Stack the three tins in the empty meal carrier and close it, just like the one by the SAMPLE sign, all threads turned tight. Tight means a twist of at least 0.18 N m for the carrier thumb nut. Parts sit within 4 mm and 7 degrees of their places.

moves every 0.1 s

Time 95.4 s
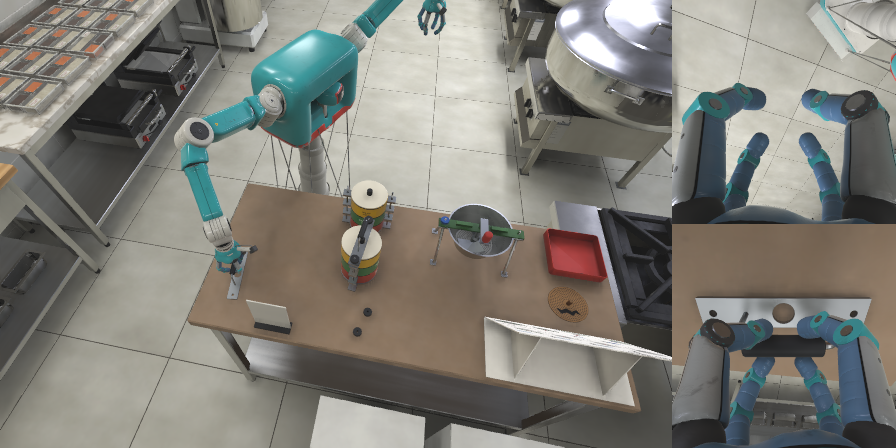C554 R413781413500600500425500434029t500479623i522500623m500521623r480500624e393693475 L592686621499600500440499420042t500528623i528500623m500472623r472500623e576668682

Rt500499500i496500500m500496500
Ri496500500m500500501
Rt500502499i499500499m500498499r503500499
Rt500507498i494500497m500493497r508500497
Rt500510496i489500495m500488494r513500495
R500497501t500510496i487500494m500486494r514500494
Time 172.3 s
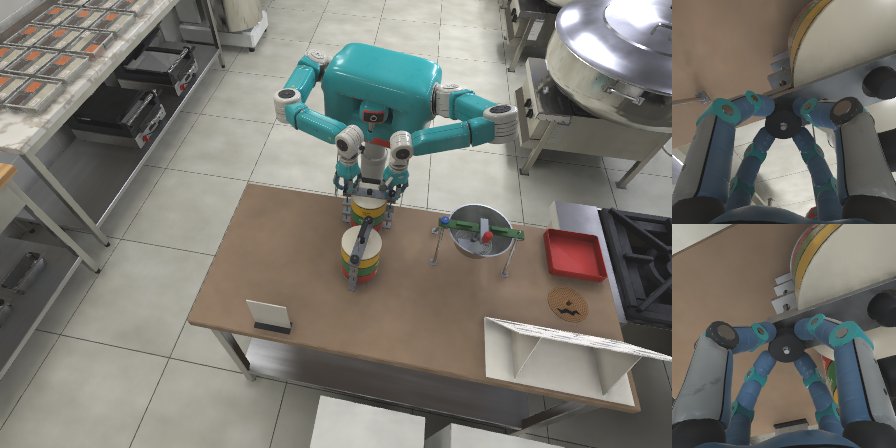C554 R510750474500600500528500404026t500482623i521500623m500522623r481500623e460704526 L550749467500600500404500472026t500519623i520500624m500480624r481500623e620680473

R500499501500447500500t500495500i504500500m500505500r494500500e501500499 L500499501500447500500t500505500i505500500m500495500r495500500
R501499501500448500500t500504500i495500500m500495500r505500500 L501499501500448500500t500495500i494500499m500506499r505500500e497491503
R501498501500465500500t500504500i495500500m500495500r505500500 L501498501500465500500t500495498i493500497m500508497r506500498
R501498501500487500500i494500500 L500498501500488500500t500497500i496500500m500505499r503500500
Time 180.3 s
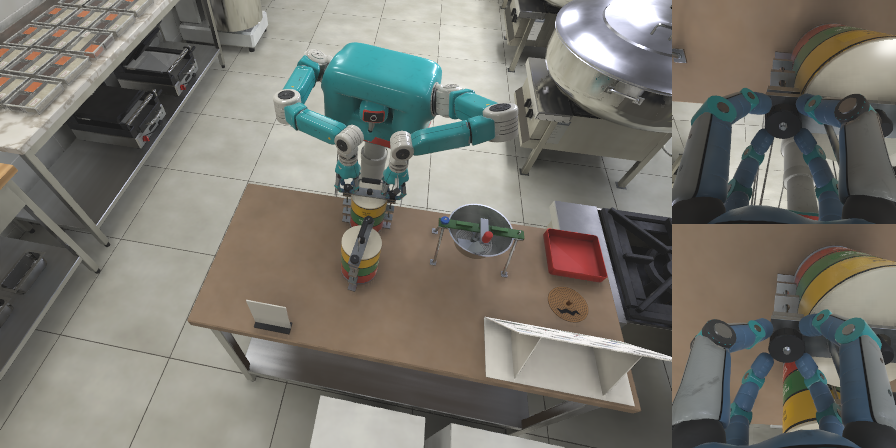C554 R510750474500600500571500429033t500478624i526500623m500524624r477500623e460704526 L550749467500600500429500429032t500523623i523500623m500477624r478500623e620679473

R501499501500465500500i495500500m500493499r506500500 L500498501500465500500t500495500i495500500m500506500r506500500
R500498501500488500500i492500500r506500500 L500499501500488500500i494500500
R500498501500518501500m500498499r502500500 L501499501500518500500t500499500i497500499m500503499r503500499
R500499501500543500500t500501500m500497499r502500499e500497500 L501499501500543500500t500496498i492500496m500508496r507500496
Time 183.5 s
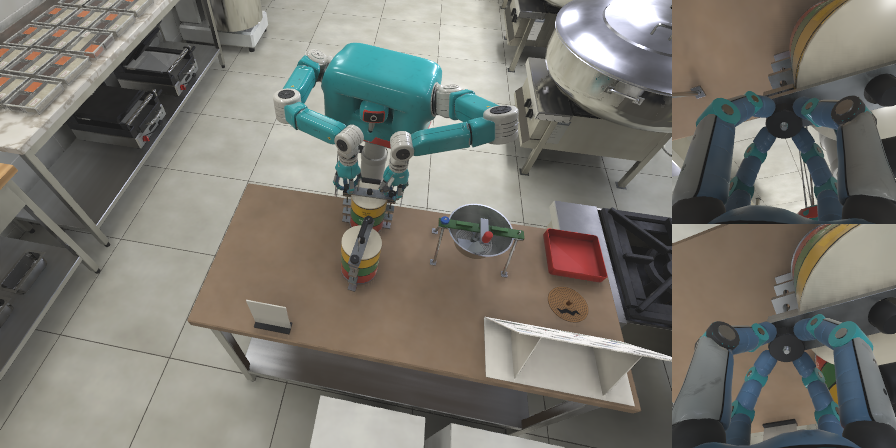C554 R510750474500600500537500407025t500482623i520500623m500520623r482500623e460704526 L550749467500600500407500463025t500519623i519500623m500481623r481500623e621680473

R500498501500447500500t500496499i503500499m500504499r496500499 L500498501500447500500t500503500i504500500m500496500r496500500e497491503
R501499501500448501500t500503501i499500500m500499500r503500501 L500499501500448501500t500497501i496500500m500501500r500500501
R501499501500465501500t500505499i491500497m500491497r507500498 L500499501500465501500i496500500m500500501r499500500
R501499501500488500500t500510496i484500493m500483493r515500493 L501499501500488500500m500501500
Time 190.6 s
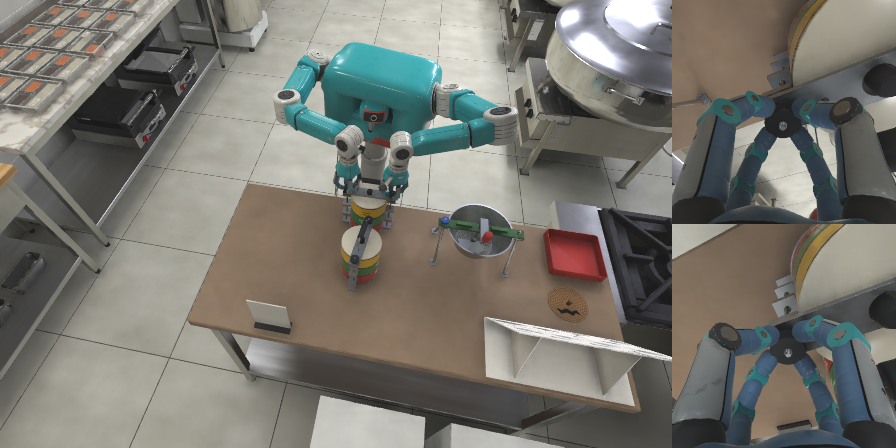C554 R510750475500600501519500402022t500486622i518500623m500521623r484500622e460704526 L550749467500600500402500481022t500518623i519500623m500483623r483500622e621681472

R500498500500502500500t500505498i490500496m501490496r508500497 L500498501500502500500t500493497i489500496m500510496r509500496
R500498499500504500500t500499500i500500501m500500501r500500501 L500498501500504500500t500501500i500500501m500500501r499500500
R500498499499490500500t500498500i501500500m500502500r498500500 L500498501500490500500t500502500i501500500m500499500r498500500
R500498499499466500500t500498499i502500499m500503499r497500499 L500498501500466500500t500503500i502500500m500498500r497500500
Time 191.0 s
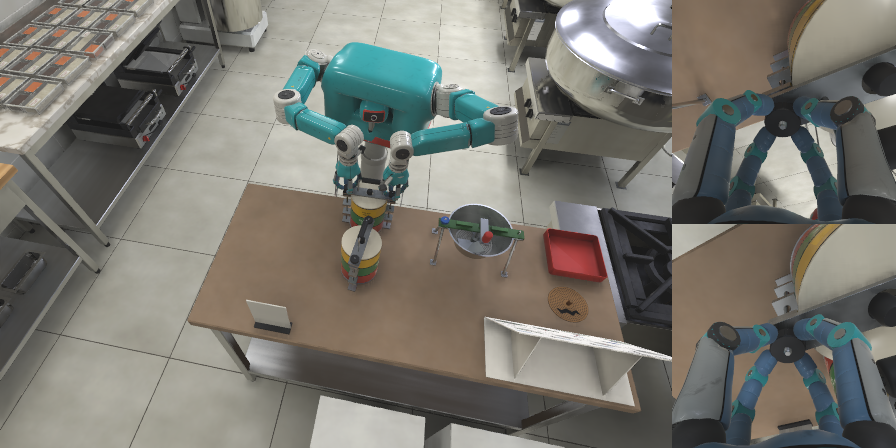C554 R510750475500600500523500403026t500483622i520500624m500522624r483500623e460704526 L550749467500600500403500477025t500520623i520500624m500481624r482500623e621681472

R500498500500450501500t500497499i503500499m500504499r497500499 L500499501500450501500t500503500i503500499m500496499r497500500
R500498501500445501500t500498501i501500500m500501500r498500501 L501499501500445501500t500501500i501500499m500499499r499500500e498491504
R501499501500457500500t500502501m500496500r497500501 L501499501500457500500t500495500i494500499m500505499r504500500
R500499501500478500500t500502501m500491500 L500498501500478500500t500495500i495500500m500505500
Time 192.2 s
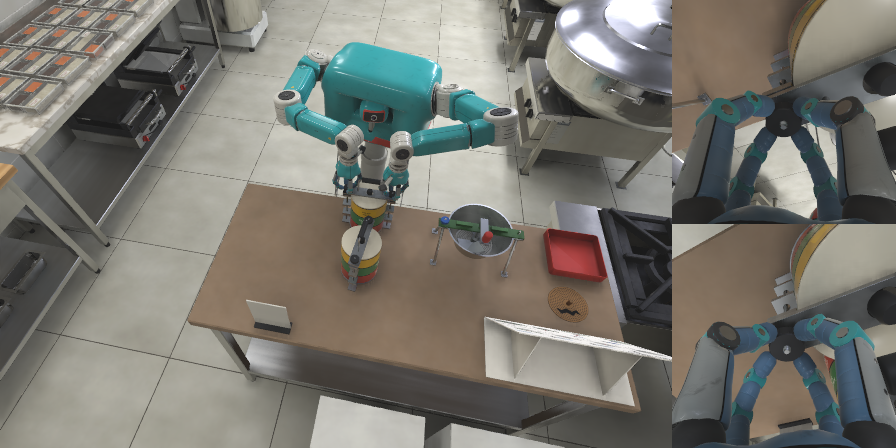C554 R510750474500600500523500403025t500483623i521500623m500521623r480500622e460705526 L550749467500600500403500477025t500520623i520500623m500481623r482500623e621681472

R500499501500449500500t500496500i505500500m500505500 L500499501500449501500t500505500i505500500m500495500r495500500
R501498501500445500500t500498500i501500500m500500501r499500501 L500498501500445500500t500502500i502500500m500498500r497500500
R501499502500458500500t500504500i495500500m500495500r504500501 L501499501500458500500t500494500i494500500m500505500r505500500
R501499501500478500500i496500500m500495500 L500498501500478500500t500494500i494500500m500505500r505500500
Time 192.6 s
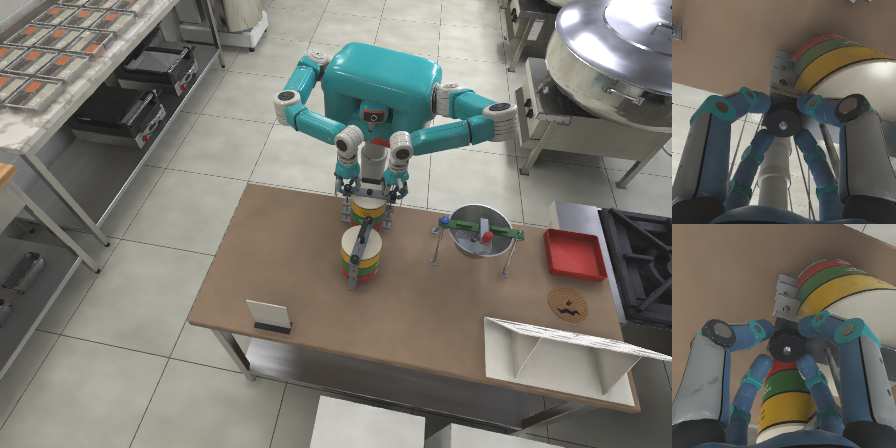C554 R510750474500600500581500441029t500480623i523500623m500523624r477500623e460705526 L549749467500600500442500419030t500522624i523500624m500478623r479500623e620678473

R501499501500506500500i495500500m500494499r505500500 L501498501500506500500t500494500i494500500m500505500r505500500
R501498501500535500500t500502500i495500500m500499499r506500500e501495500 L501499501500535500500t500498499i496500498m500502499r502500499
R500498501499551500500t500501499i495500500 L501499501500551500500t500493497i490500495m500509496r509500496e501506498
R500498501499555500500t500505498i496500498m500493498r505500498 L500499502499555499500t500489494i485500492m500514492r515500492
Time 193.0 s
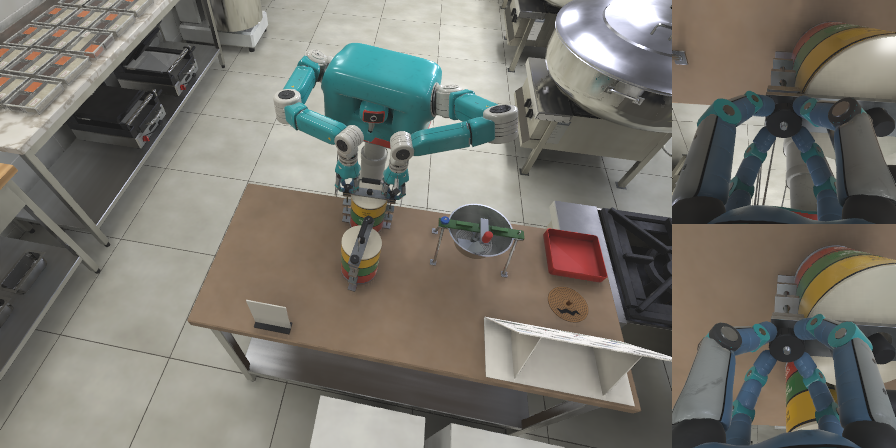C554 R510750474500600500553500415025t500483624i520500624m500521623r482500624e460704526 L550749467500600500415500447024t500519624i519500624m500481623r481500623e621680473

R500499501500541500500t500509496i488500494m500486495r511500494 L500498501499541500500t500488494m500514493
R500499501500519500500t500513494i482500490m500481491r516500491 L500498501500519500500
Rt500511494i483500491m500483492r514500492 L500498501500505500500t500489494i483500491m500515492r515500492
Rt500512494i482500491m500481491r515500492 Lt500487493i482500490m500517491r517500491
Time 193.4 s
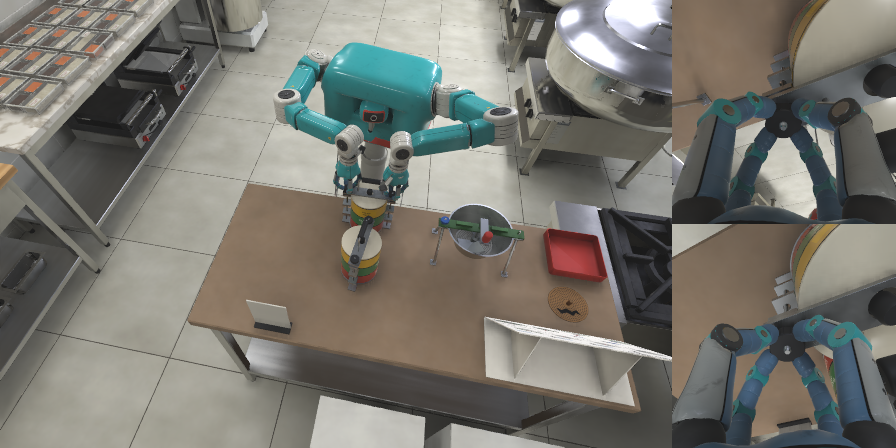C554 R510750474500600500519500402021t500485623i519500623m500519623r484500622e460704526 L550749467500600500402500481021t500517623i518500623m500483622r484500622e621681472

Rt500513493i481500490m500480490r516500491 Li481500490m500518491r518500490
R500498501500502500500t500506497i490500496m500490496r508500496 L500498501500502500500t500494497i490500496m500509496r509500496
R500498501500504500500t500499500i501500500m500501500r499500500 L500498501500504500500t500501500i501500500m500499500r499500500
R500499501500490500500t500498500i502500500m500502500r498500500 L500498501500490500500t500502500i502500500m500498500r498500500
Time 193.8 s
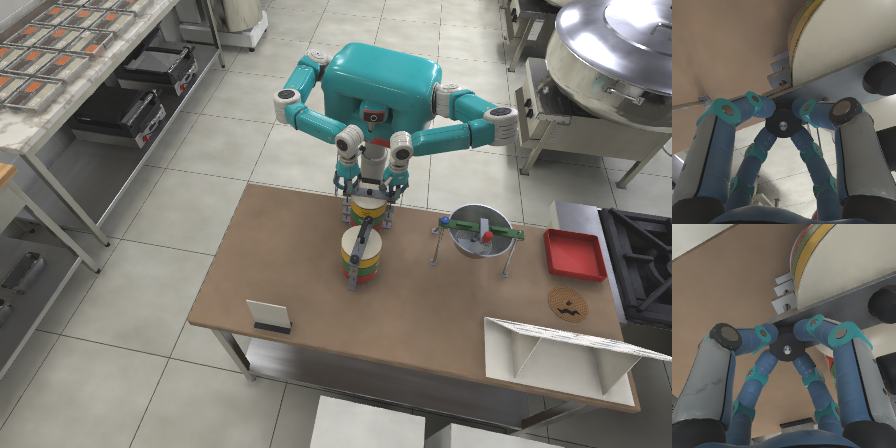C554 R510750474500600500518500402023t500484623i520500623m500521623r483500623e460704526 L550749467500600500402500481023t500518623i519500623m500482623r482500623e621681472

R500499501500466500500t500497500i503500500m500503500r497500500 L500498501500466500500t500503500i503500500m500497500r497500500
R500499501500450500500t500496500i503500500m500503500r496500500 L500498501500450501500t500503500i503500500m500497500r497500500e498492503
R501499501500445500500t500496500 L501499501500446501500i502500500
R501498501500458501500t500503500i495500500m500495500r504500501 L501498502500458500500t500495500i495500500r504500500
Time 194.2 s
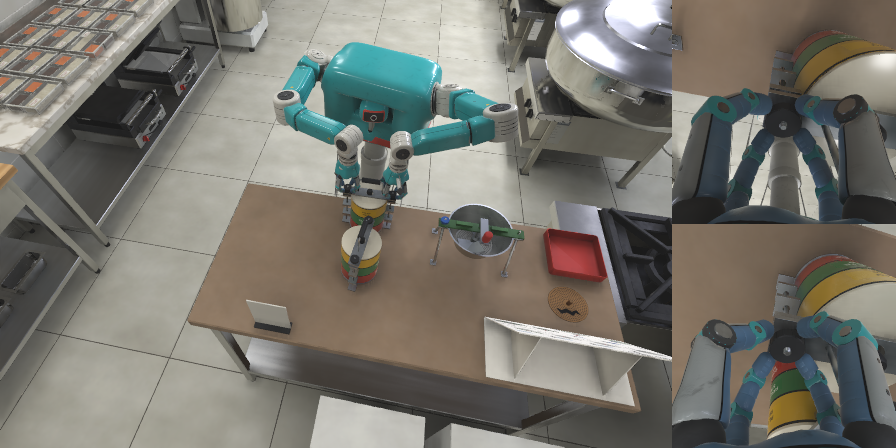C554 R510750474500600500578500437030t500480623i523500623m500523623r480500623e460705526 L550749467500600500437500422029t500521623i522500623m500479623r480500623e620679473

R501498501500478501500m500495500r504500501 L501499501500477500500t500495500i495500500r504500500
R501498501500506500500m500494500r505500500 L500499501500506500500t500495500i495500500
R500499501500534500500t500501500i498500499m500497499r503500499 L500499501500535500500t500497499i497500499m500503500r502500499e501503499
R500499501500551500500t500506497i490500495m500489495r511500494 L501499501500551499500t500493496i490500495m500510496r509500495
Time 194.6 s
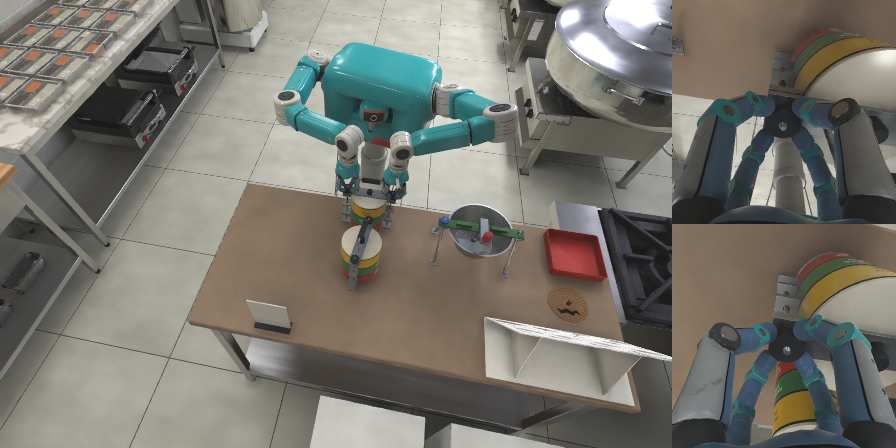C554 R510750474500600500562500421025t500483623i520500624m500521624r482500624e460705526 L549749467500600500421500438025t500518624i519500624m500479623r481500623e620679473

R500499501500556500500t500510495i484500492m500483491r517500491e498497502 L501499502500556499500t500488493i483500490m500517492r517500491
R500498500499543500500t500504498i492500497m500492497r507500497 L501499502500542500500t500485492i479500488m500519490r522500488
R500498501499523500500t500498501i501500501m500502502r497500502 L501498502500520500500t500489494i483500491m500514493r517500491
R500498501500495500500t500497501i502500501m500504502r495500502 Lt500488494i482500491m500515493r518500491
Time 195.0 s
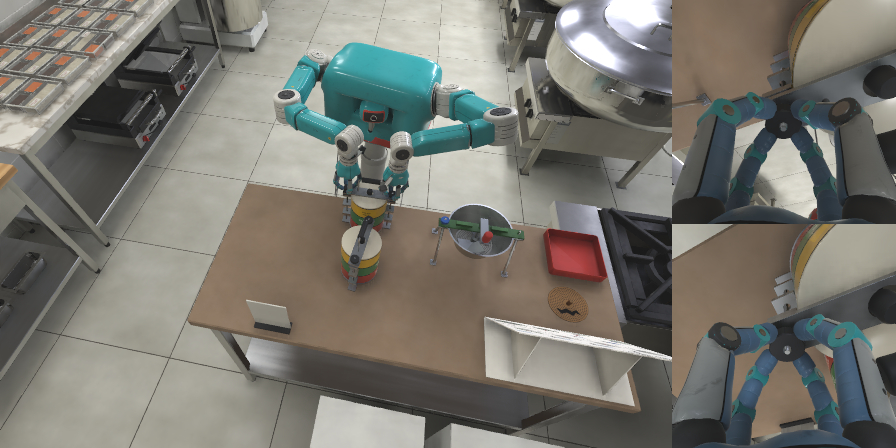C554 R510750474500600500518500402024t500483623i520500624m500521624r483500623e460704526 L549749467500600500402500481021t500517622i517500622m500482621r483500622e621681472

R500498501500466500500t500496500i503500500m500505501r494500501 Lt500487493i481500489m500515492r519500489
R501499501500449500500t500495500i504500500m500505500r494500500
R500499501500445500500i502500499m500502499r496500500
R501498502500457500500t500503499i495500498m500493497r505500498
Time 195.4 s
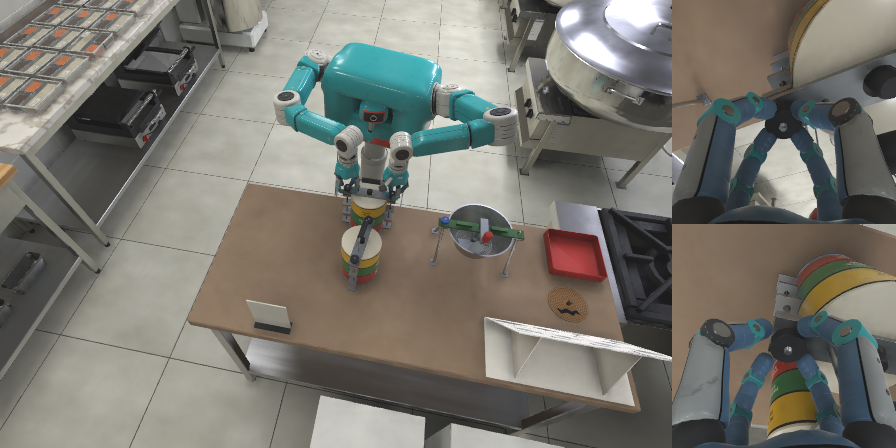C554 R510750474500600500578500437033t500478623i523500624m500524624r477500624e460705526 L549749467500600500402500481020t500517622i517500622m500482621r483500622e621681472

R501498502500478500500t500509497i487500495m500485495r514500495e500497500
R501498501500506500500t500504500i496500500m500495500r505500500
R500498501500535500500t500501501i501500501m500500501r499500500
R500498502500551500500t500503498i493500497m500492496r507500496
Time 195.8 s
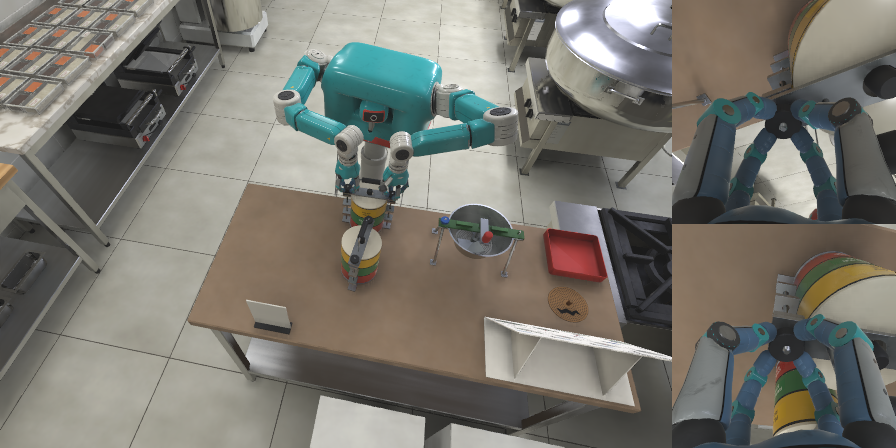C554 R510750474501600500561500421025t500483623i520500623m500521624r481500623e460705526 L549749467500600500402500481020t500517622i517500622m500482621r483500622e621681472

R500499502500555501500t500509495i484500492m500483491r516500491
R500499501499541500500t500511494i481500490m500480489r517500491
R500498501499519500500i480500490m500480490r516500492
Rt500511494i480500489m500481490r517500491
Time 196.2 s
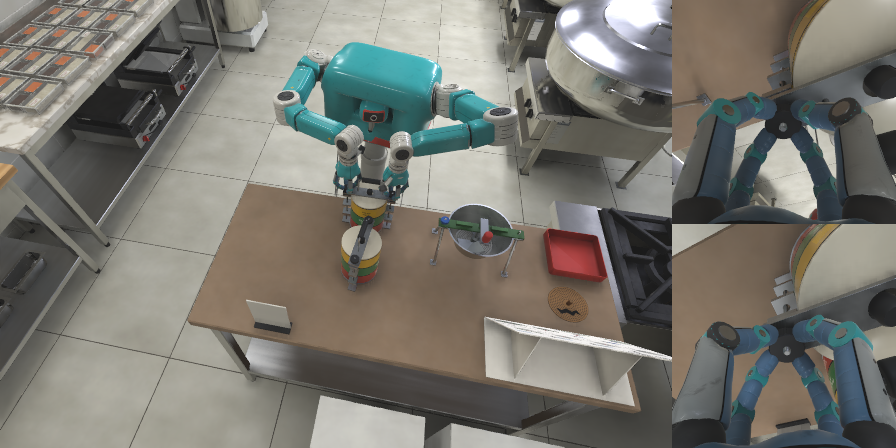C554 R510750474500600500519500402021t500485622i518500622m500519622r484500621e460705526 L549749467500600500402500481020t500517622i517500622m500482621r483500622e621681472

hold
Rt500510495i481500490m500482491r516500492 Lt500488494i482501491m499515493r518501490
R500498501500502500500t500505498i491500496m500491496r508500497 L501497502500502500500t500494497i491500496m500507497r509500496
R500498501500504500500t500499500i500500501m500500501r499500500 L501497502500504500500t500501500i500500501m500500501r500500501
R500498501500490500500t500498500i502500500m500502500r498500500e499496501 L500498502500490500500t500502500i501500500m500498500r498500500
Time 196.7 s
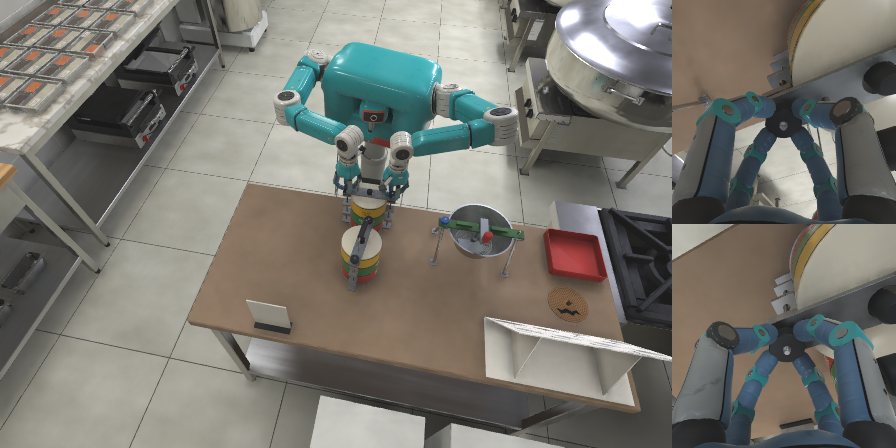C554 R510750474500600500518500402023t500483622i520500623m500520623r483500622e460705526 L550749467500600500402500482023t500518623i519500623m500482622r482500623e621681472

R500498501500466500500t500497500i503500500m500503500r497500500 L500498501500466500500t500502500i502500500m500497500r497500500
R500498501500450501500t500497500i503500499m500503499r497500500 L500499501500450501500t500503500i503500499m500497499r497500499
R500499501500445500500i501500500m500501500r498500501 L501499501500445501500t500501500i501500500m500497501r498500501e498491504
R501499501500458500500t500502501m500501500r502500501 L501498501500458500500t500494498i491500497m500506498r508500498
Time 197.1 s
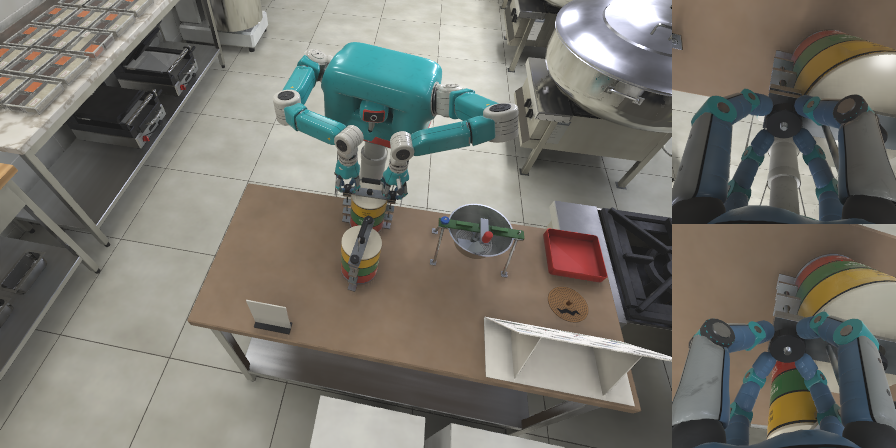C554 R510750474500600500578500437029t500480622i523500623m500523623r480500622e460705526 L550749467500600500437500422029t500521623i521500623m500478622r480500623e620679473

R501498501500478500500i501500500r502500501 L500498502500478500500t500488495i483500493m500515494r516500493
R501498501500506500500t500503501i501500501r504500501 L500499501500506500500t500485493i478500489m500520490r521500489
R501499501500535500500t500502499i496500499m500496499r504500499 L501499501500535500500m500516492r518500490
R501499502500551500500t500507496i487500495m500487495r512500494e499497501 L500498501499551500500m500515493r517500491
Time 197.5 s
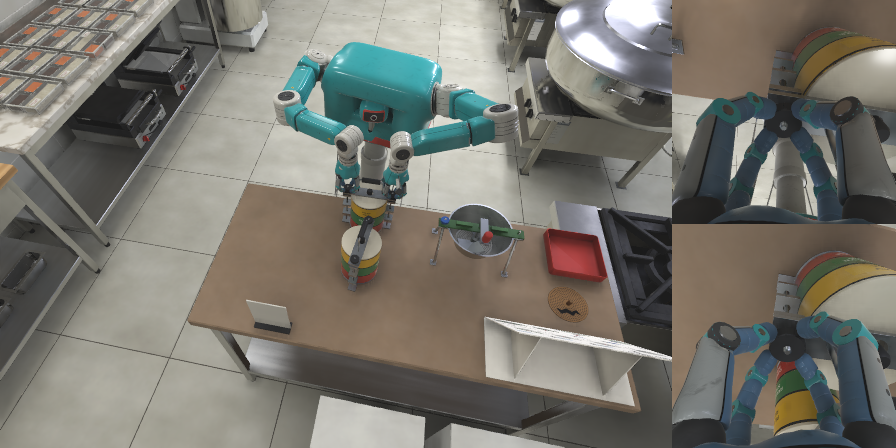C554 R510750474500600500561500421025t500483623i521500623m500522622r483500623e460705526 L550749467500600500421500438020t500517622i517500622m500483621r484500622e620679473

R501498502500555500500t500511494i480500491m500481492r518500490 L500498501499555499500t500488494i481500490
R501498501499541500500t500508496i486500494m500487495r513500493 L500498501500542499500
R501498500499519500500t500509496i484500493m500486494r513500494 L500498501500520500500
R500498500500505500500t500511494i483500492m500486493r515500492
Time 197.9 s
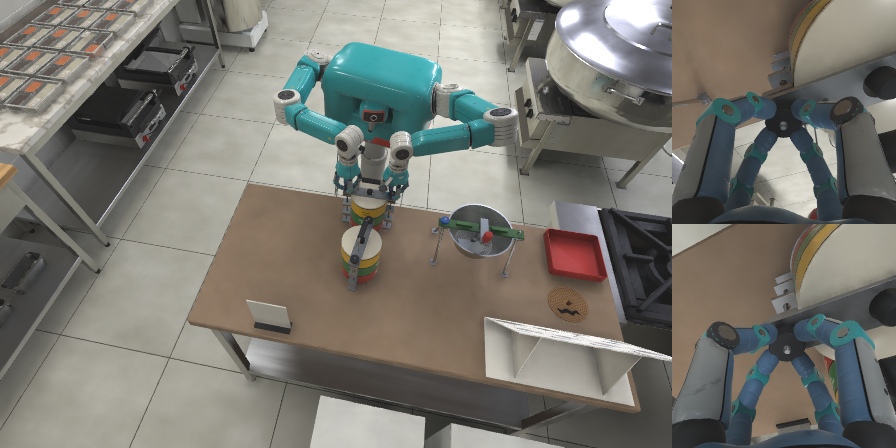C554 R510750474500600500519500402021t500484622i520500622m500518622r485500622e460704526 L550749467500600500402500480020t500517622i518500622m500483621r484500622e621682472

Rt500513494i481500491m500484492r517500491
Ri482499491m500485492r516499491
R500498501499502500500t500506497i491500496m500493497r508500496
R500498501499504500500t500499500i501500500m500501500r499500500
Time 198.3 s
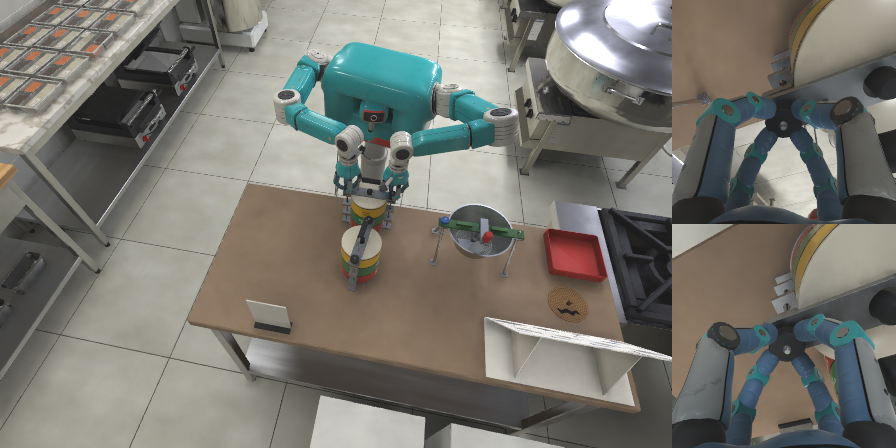C554 R510750475500600500517500401022t500484622i520500622m500519622r485500622e460704526 L550749467500600500402500480020t500517622i518500622m500483621r484500622e621682472

R500498500500490500500t500498500i502500500m500502500r498500500 L500498502
R500498500500466500500t500497500i503500500m500503500r497500500 L500498502500502500500
R500498501500450500500t500497500i503500500m500503500r497500500
R500498502500445500500t500499500i502500501m500502501r499500501
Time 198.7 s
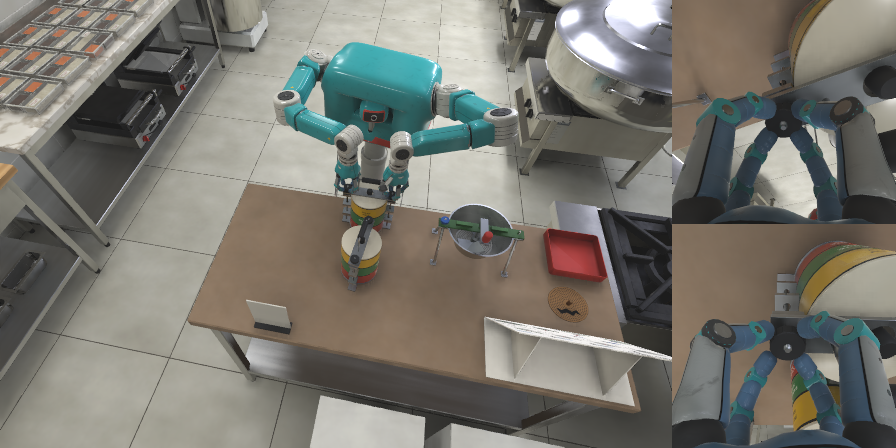C554 R510750474500600500565500424029t500480623i523500623m500522622r482500622e460705526 L550749467500600500402500480020t500517622i518500622m500483621r484500622e621682472

R501499502500457500500m500498501r503500501
R501499501500477500500t500499501e502497499
R500499501500506500500m500496500r503500500
R500498502500535500500t500499500m500496500r500500499
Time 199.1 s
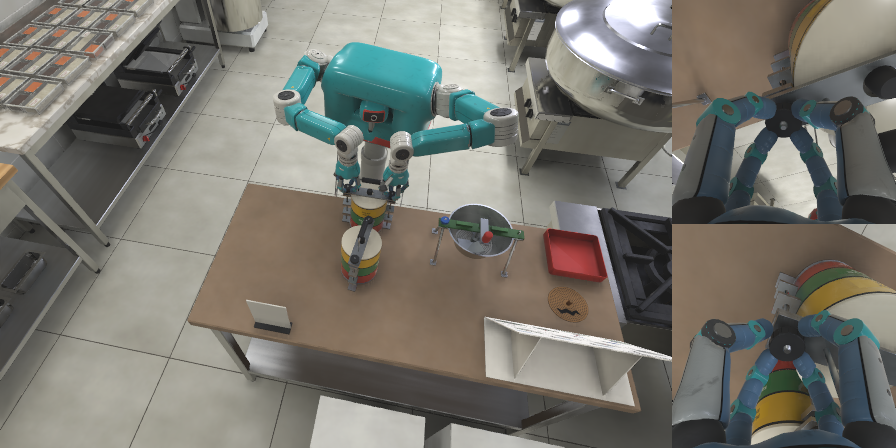C554 R510750474501600500576500435028t500479623i524500623m500520623r483500624e460704526 L550749467500600500402500480020t500517622i518500622m500483621r484500622e621682472

R500498502500551500500t500502499i498500499m500499499r502500499
R500498502500555500500t500507497i489500496m500491496r511500495
R500499502500541500500t500513495i482500492m500483492r519500491 Li480501489m501515492r516501491
R501499501500519500500t500514493i480500490m500481490r521500488 Li480501489m501515492r516501491
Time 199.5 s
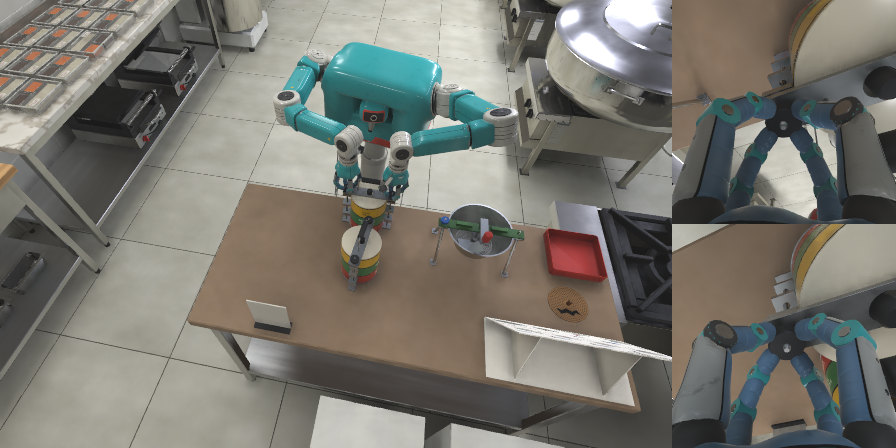C554 R510750474500600500520500402021t500482622i520500622m500517622r486500622e460705526 L550749467500600500402500481020t500517622i518500622m500483621r484500622e621682472

R501498501t500511495i483500492m500484492r518500490 Li480501490r516501492
Rt500512494i482500491m500483491r519500489 Li480501490r516501492
Ri483500492 Li480501489m501515492r516501491
R501498501499501500500t500506498i492500497m500492497r509500496 Li480501489m501515492r516501492
R501498501499502500500t500499500i501500500m500501500r500500501 Li480501489m501515492r516501492
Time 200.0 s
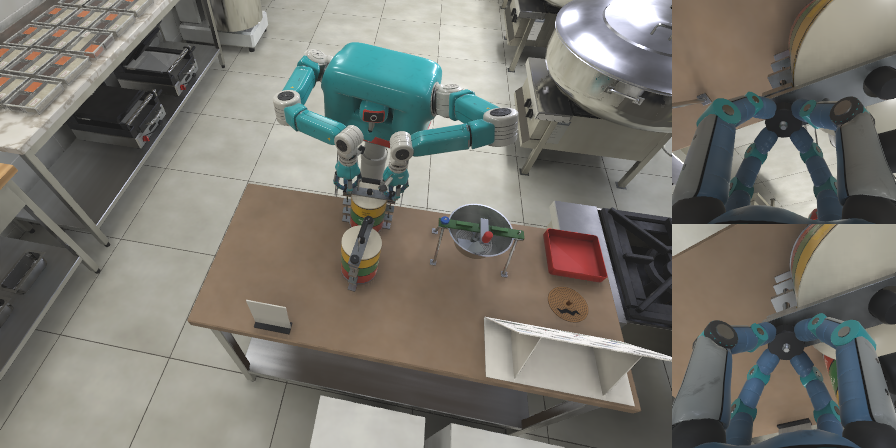C554 R510750474500600500518500402022t500482622i520500622m500517622r486500623e460705526 L550749467500600500402500481020t500517622i518500622m500483621r484500622e621682472

R501498501500488500500t500498500i502500500m500502500r498500500 Li480502489m501515492r516502492
R501498501500466500500t500497500i503500500m500503500r497500500e502497499 Li480502489m501515492r516502492
R501499502500452500500m500503500r497500499 Li480502489m501515492r516502492e500498501
R500498502500449501500i502500500 Li480502489m501515492r516502492
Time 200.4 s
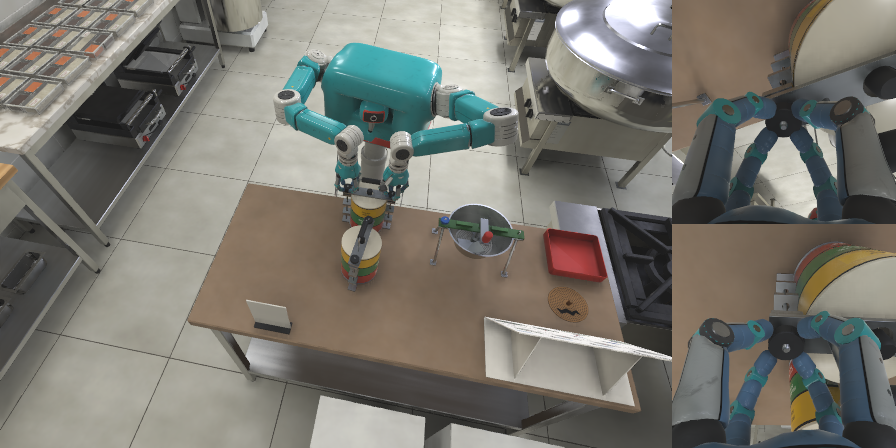C554 R510750474500600500565500424028t500479623i523500622m500520622r482500623e460704526 L550749467500600500402500481020t500517622i518500622m500483621r484500622e621681472

R500498502500462501500 Li480502489m501515492r516502492
R500499501500483500500i498500500 Li480502489m501515492r516502492
R500499501t500499500i499500500m500501500r495500500 Li480502489m501515492r516502492
R500499501500500500500t500499501i501500501m500501501r497500501 Li480502489m501515492r516502492
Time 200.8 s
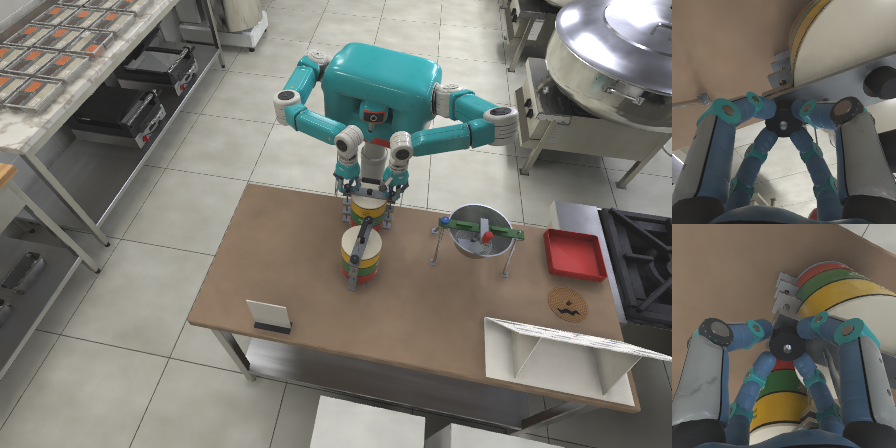C554 R510750474500600500582500443030t500478623i523500622m500521622r480500622e460705526 L550749467500600500402500481020t500517622i518500622m500483621r484500622e621681472

Rt500504501i497500501m500497501r503500501 Li480502489m501515492r516502492
Rr503500501 Li480502489m501515492r516502492
Rt500505500i496500500m500495500r505500500 Li480502489m501515492r516502492
Rt500506500i495500500m500499500r506500500 Li480502489m501515492r516502492
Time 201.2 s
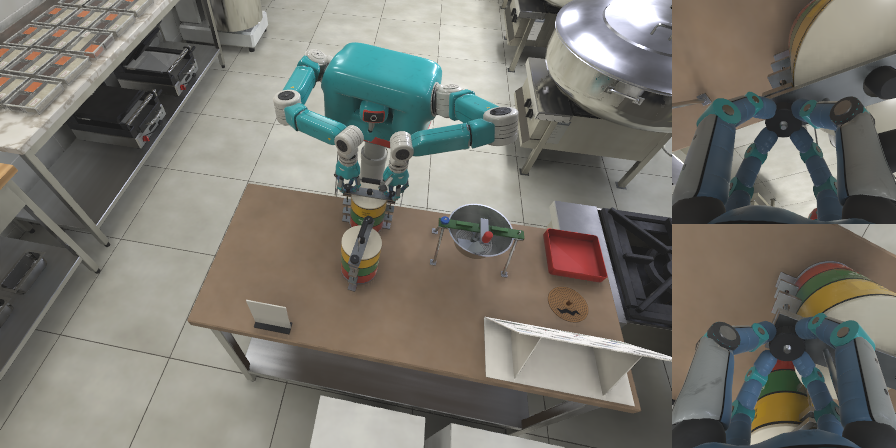C554 R510750474500600500582500442024t500482624i521500623m500520624r483500623e460705526 L550749467500600500402500481020t500517622i518500622m500483621r484500622e621681472

Rt500502500i499500500 Li480502489m501515492r516502492
Rt500500499r506500500 Li480502489m501515492r516502492
Rt500506497i491500496m500491496r507500496 Li480502489m501515492r516502492
Rt500513494i482500492m500482492r515500491 Li480502489m502515492r516503492
Rt500514493i480500490m500480490r517500489 Li480502489m502515492r516503492
Li480503489m502515492r516503492
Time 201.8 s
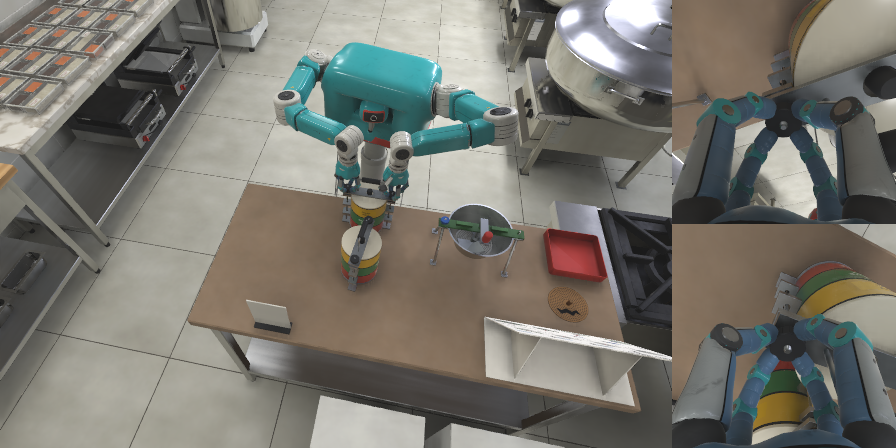C554 R510750474500600500582500442021t500484623i520500623m500518623r486500623e460705526 L550749467500600500402500481020t500517622i518500622m500483621r484500622e621681472

R501498502500508500500m500482491r516500491 Li480503489m502515492r516503492
R501498502500520500500 Li480503489m502515492r516503492
R500498502500528500500t500513493i481500490m500481490r518500490 Li480503489m502515492r516503492
R500498501499532500500t500515492i479500489m500478489r520500488 Li480503489m502515492r516503492
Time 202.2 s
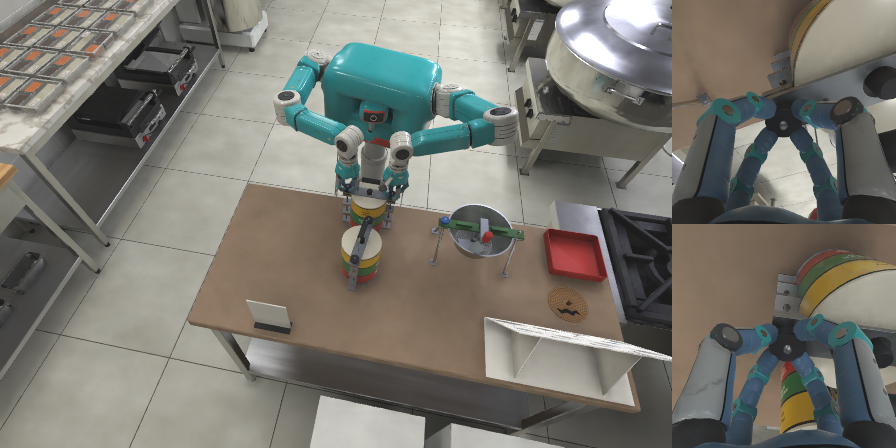C554 R510750474500600500560500420020t500484623i520500623m500518623r486500623e460705526 L549749467500600500402500481020t500517622i518500622m500483621r484500622e621681472

R501498501499532500500t500516491i476500487m500476487r522500486 Li480503489m502515493r516503492
R501498501500530500500t500517490i475500486m500475486r523500485 Li480503489m502515493r516503492
R501498500500521500500 Li480503488m502515492r515503492
R501497500499510500500 Li480503489m502515492r515503492
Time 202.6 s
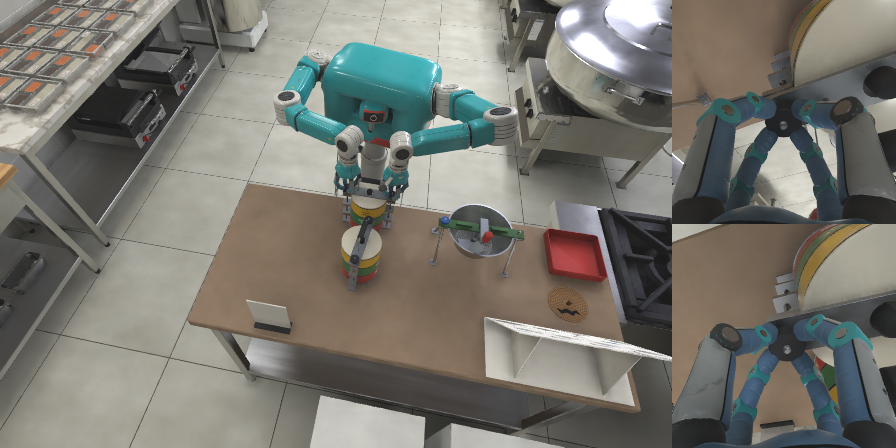C554 R510750475500600500529501404020t500484623i519500623m500518623r486500623e460705526 L549749467500600500402500481020t500517622i518500622m500483621r484500622e621681472

Li480503488m502515492r515503492
Li480503488m502515492r515503492
R501498501500500500500 L501498501500500500500i480503488m502515492r515503492
Li480503489m502515492r515503492
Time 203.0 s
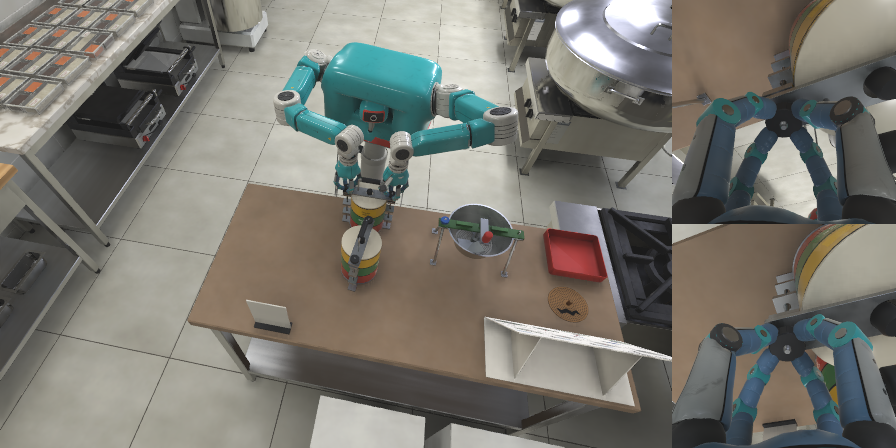C554 R510750475500600500529500404020t500485623i519500623m500518623r486500623e460705526 L550749467500600500402500480020t500517622i517500622m500483621r484500622e621681472

Li480503489m502515492r515503492
Li480503488m502515492r516503492
Li480503488m502515492r516503492
R501498501500500500500 L501498501500500500500t500487493i480503488m502515492r515503492
Li480503489m502515492r516503492
Li480503489m502515492r516503492
Li480503489m502515492r516503492
Rt500511494i483500492m501483492r516500491 Lt500491496i486502493m501510495r510502495
Rt500503499i496500499m500496499r504500499 Lt500498499i497501499m500502499r503501499
Rt500499500i501500500m500501500r499500500 Lt500501500i501500500m500499500r499500500
Rt500498500i502500500m500502500r498500500 Lt500502500i502500500m500498500r498500500
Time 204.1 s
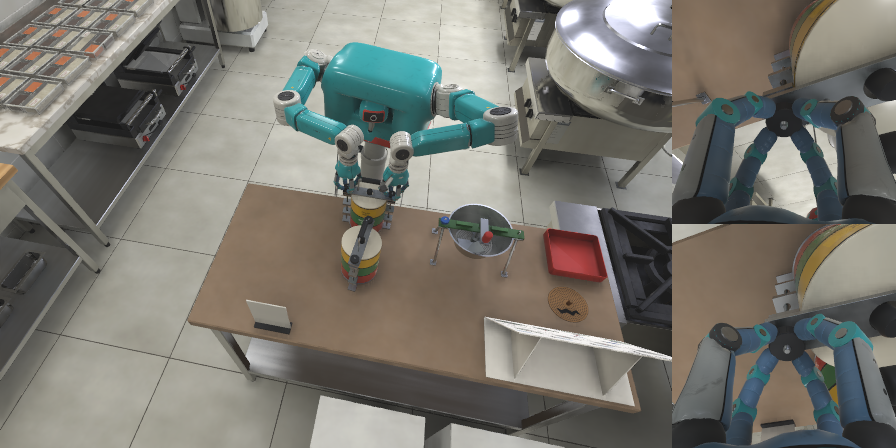C554 R510750475500600500530500405024t500483624i521500624m500520624r484500624e460705526 L550749467500600500402500480024t500519622i519500623m500482621r482500622e621681472

Rt500497499i503500499m500503499r497500499 Lt500503500i503500500m500497500r497500500
Rt500495499i505500499m500505499r493500499 L500499501t500504500i504500500m500496500r496500500
Rt500492500i507500500m500507500r491500500 Lm500498500
R500499501t500494500i504500500m500504500 Lt500503500i503500500m500497501r496500500
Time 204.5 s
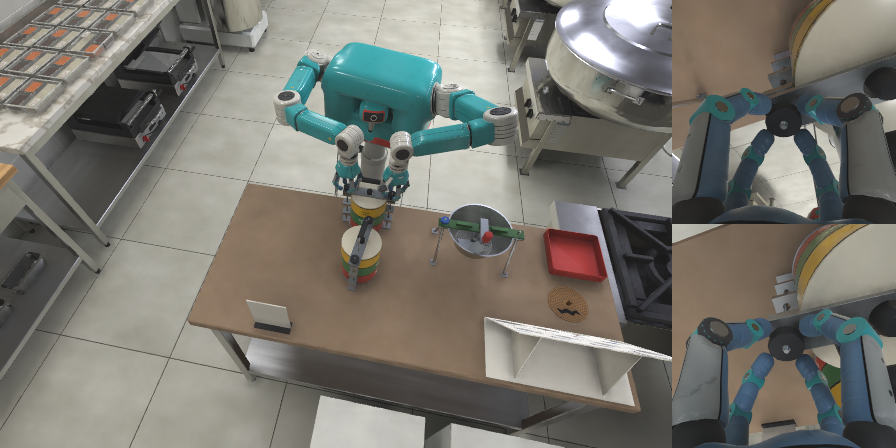C554 R510750475500600500529500404035t500476623i526500623m500525623r477500623e460705526 L550749467500600500402500480031t500523623i523500622m500479621r478500622e621681472

Ri501500500 Li503500500m500497501r496500500
Ri499500500 Lt500502500m500496501
R500495501 L501495501i502500501m500497501r498500501
R500485501500502500500 L501486502500502500500t500501501
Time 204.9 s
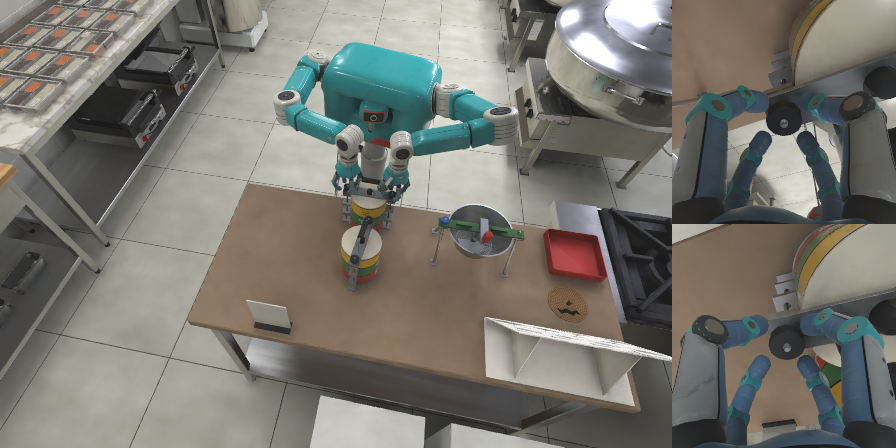C554 R510749475500600500529500404038t500474623i526500623m500525623r474500623e460705526 L550748467500600500402500480036t500525623i525500623m500475623r475500623e621681472

R500473500 L500474502
R499462502 L501461502
R494457507e497475505 L507454502
R484460516e481472512 L521458503m500499500
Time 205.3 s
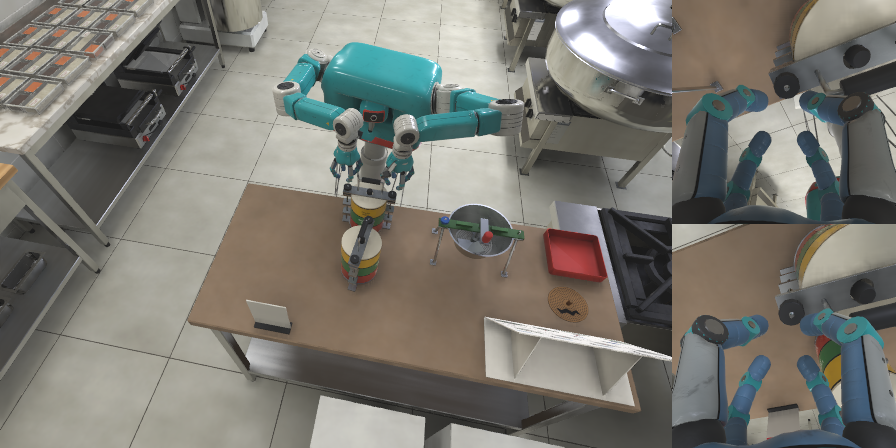C554 R508733476500600500528500404038t500474623i526500623m500525623r474500623e461697527 L552732467500600500402500482037t500526623i526500623m500475623r475500623e623676475

R474468524e468472518 L533466505
R471477527500500500500e464477521 L540477506
R472483526e466485520 L540485506
R479488520 L531491505
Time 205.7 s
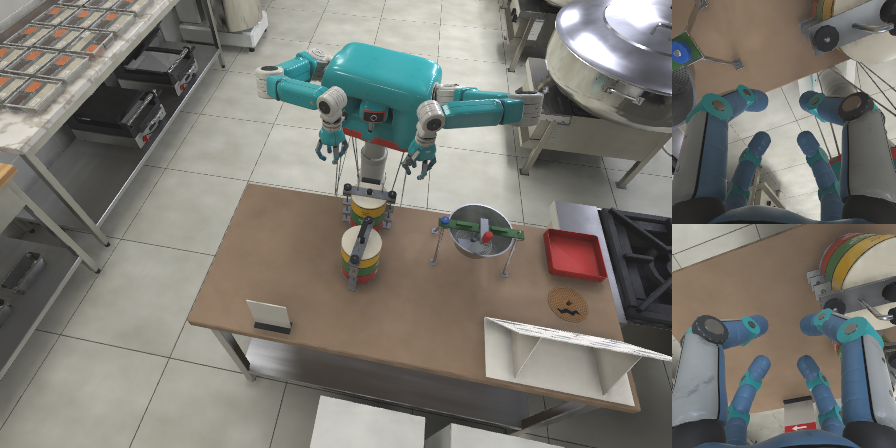C554 R496724487500600500528500404038t500474623i526500623m500525623r474500623e446687535 L568723469500600500402500482038t500525623i526500623m500474623r475500623e638674483

R486492513 L521494503
R493496507 L510497501
hold
hold
hold
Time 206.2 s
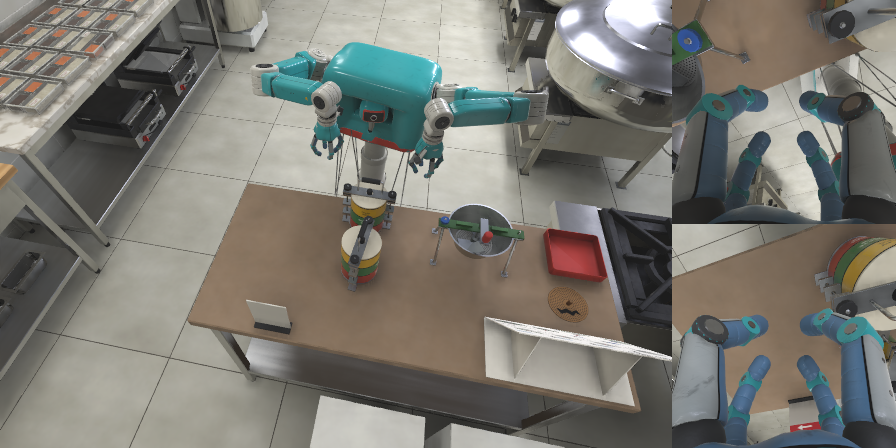C554 R493723489500600500528500404038t500474623i526500623m500525623r474500623e442686538 L572722470500600500402500482038t500525623i526500623m500474623r475500623e643675485

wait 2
R501499500
R501500500 L501500501
hold
R501499501
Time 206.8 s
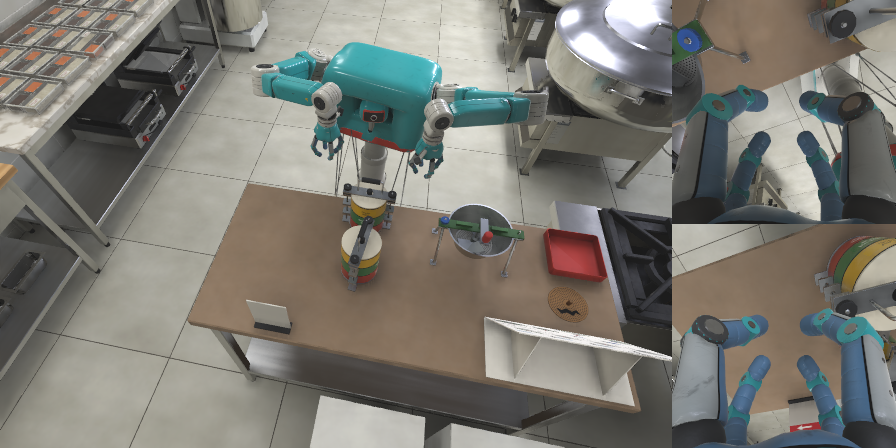C554 R493723489500600500528500404038t500474623i526500623m500525623r474500623e442686537 L572722470500600501402500482038t500525623i526500623m500474623r475500623e643675485

hold
hold
hold
hold
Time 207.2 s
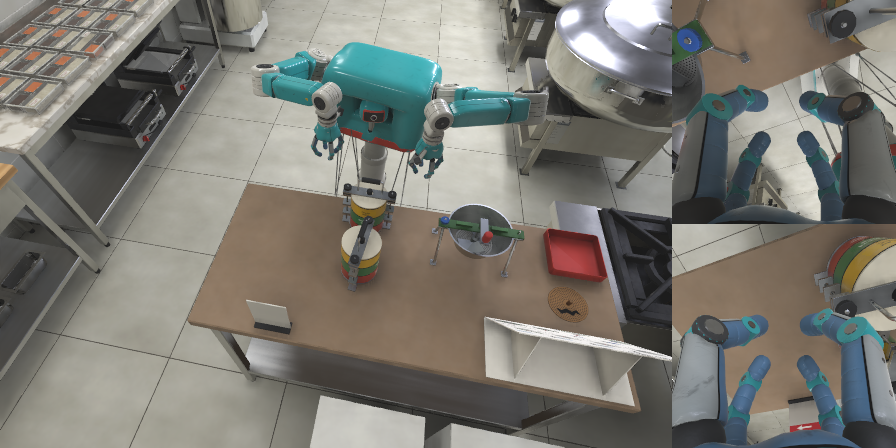C554 R494723489500600500528500404038t500474623i526500623m500525623r474500623e442686537 L572722470500600500402500482038t500525623i526500623m500474623r475500623e643675485

hold
hold
hold
hold
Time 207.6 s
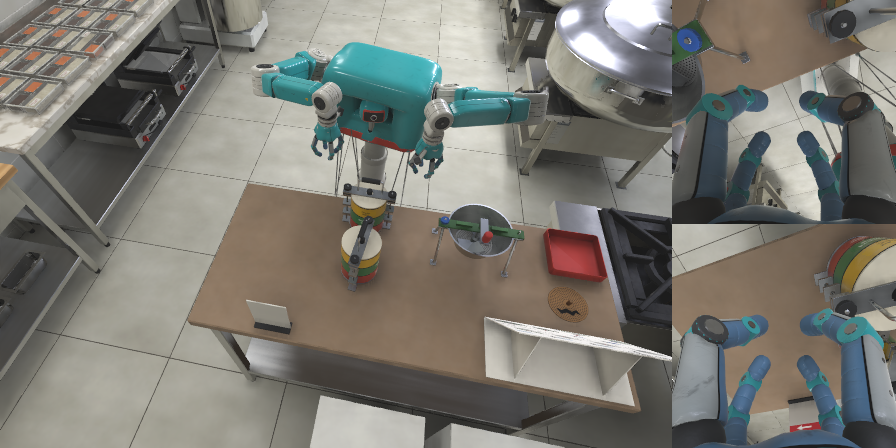C554 R494723489500600500528500404038t500474623i526500623m500525623r474500623e442686537 L572722470500600500402500482038t500525623i526500623m500474623r475500623e643675485

done
